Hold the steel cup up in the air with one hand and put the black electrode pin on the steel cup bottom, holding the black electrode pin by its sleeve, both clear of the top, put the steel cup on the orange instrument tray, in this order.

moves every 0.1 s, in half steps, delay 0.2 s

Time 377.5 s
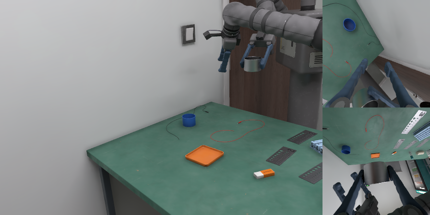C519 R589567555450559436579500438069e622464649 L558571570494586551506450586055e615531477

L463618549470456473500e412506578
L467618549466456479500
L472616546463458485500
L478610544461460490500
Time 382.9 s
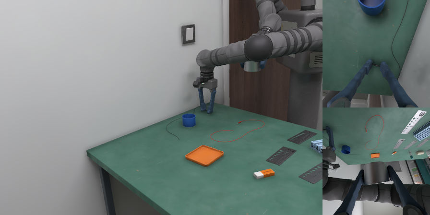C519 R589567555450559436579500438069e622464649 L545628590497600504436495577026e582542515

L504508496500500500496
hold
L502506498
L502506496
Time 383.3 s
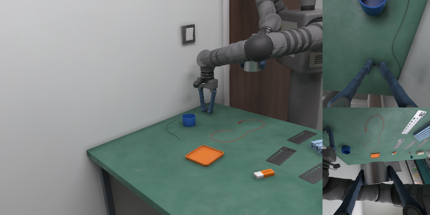C519 R589567555450559436579500438069e622464649 L545628589497600504437495577023e583542514

hold
hold
L504508496500500500509
hold
hold
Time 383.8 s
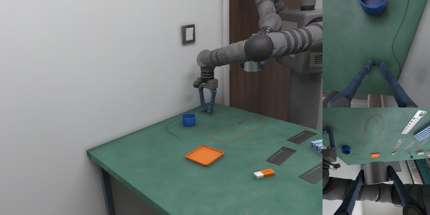C519 R589567555450559436579500438069e622464649 L546628589497600504437495577022e583542514

hold
hold
hold
hold
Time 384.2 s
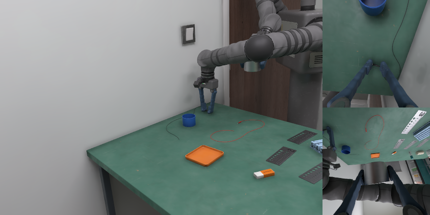C519 R589567555450559436579500438069e622464649 L546628589497600504437495577031e583542514

L500506498
L500504498
L500498498
L500492500
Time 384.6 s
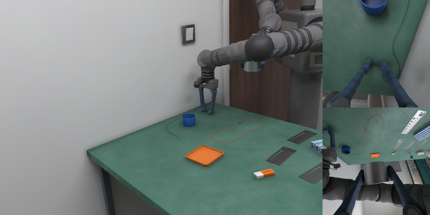C519 R589567555450559436579500438069e622464649 L546628589497600504437495577031e583542514

L500480500
L500472500500494500500
L500472500500468500500
L500478500500438498500
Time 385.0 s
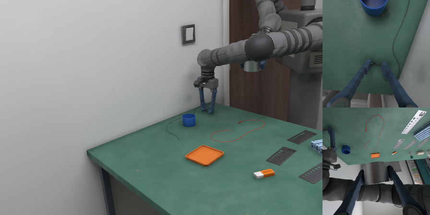C519 R589567555450559436579500438069e622464649 L546626589497600504437495577031e583540513

L500486502500412496500
L498490502500398496500e497508506
L498494502498390496500
L498498500498388496500
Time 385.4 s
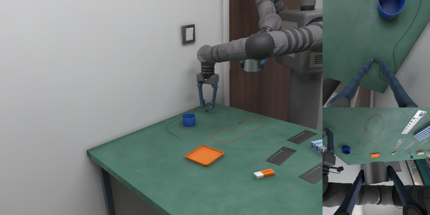C519 R589567555450559436579500438069e622464649 L546623589497600503412496547031e583541513

L500502502500390496500
L500506500500392496500
L500504502500400498500
L500506502498412498500
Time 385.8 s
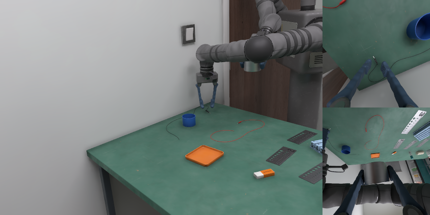C519 R589567555450559436579500438069e622464649 L546622589498600501402499481031e583544514

L500504502500442498500
L500502500500472498500
hold
hold
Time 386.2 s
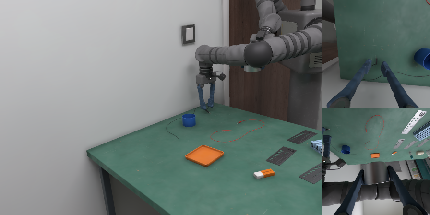C519 R589567555450559436579500438069e622464649 L546623589500600500422500438031e583548515

hold
L500506498500500500484
L500512496
L501516494500498500500
L501516494
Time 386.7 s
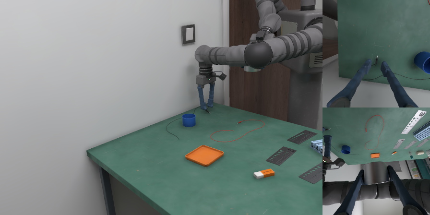C519 R589567555450559436579500438069e622464649 L546624589500600500423500437031e583548515

L500518496
L500520498
L500518500
L500516500
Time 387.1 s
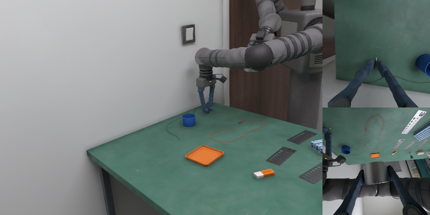C519 R589567555450559436579500438069e622464649 L546627588500600500423500436015e583550514

L500512500
L500508500
hold
L500504500500500500492
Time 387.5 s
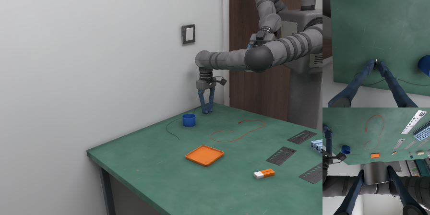C519 R589567555450559436579500438069e622464649 L546629588500600500423500436015e583551515

L500504500500500500492
L500504500500500500492
hold
L500504500500500500493
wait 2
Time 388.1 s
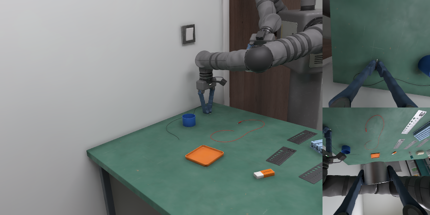C519 R589567555450559436579500438069e622464649 L546629588500600500423500436004e583552515

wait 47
L502480498
L503456492
L504422482502500502500
L508400475504500502500
